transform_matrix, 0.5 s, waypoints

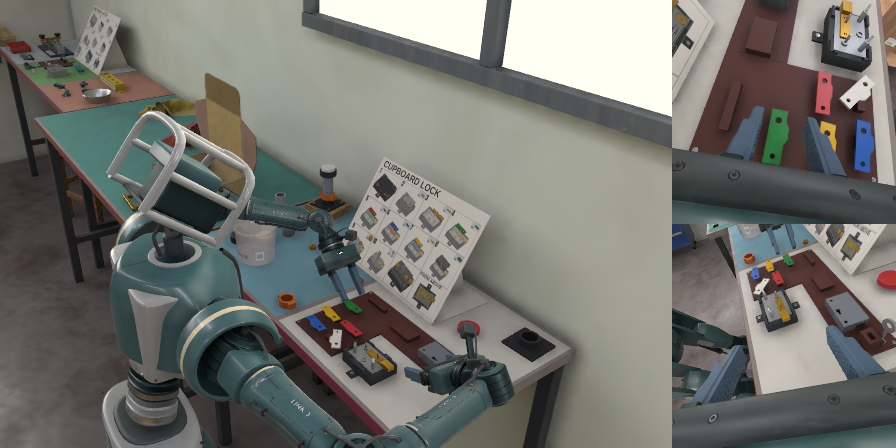R 433 -318 155, 9 86 -50, 100 -10 0, 89. L 507 93 62, 5 -71 -70, -100 -7 0, 44. Base. Camera -264 -1075 1024, 46 75 -48, 86 -51 2
right matrix: 0.051 0.995 0.086 0.433 0.495 -0.099 0.863 -0.318 0.867 -0.002 -0.498 0.155; gripper: 0.089
left matrix: 0.052 -0.997 0.052 0.507 -0.697 -0.073 -0.713 0.093 0.715 0.001 -0.699 0.062; gripper: 0.044
base: 0.000 0.000 0.000

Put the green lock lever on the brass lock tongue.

right matrix: 0.050 0.995 0.085 0.433 0.495 -0.099 0.863 -0.318 0.867 -0.001 -0.498 0.156
left matrix: 0.057 -0.997 0.058 0.508 -0.695 -0.081 -0.714 0.091 0.717 0.000 -0.697 0.046
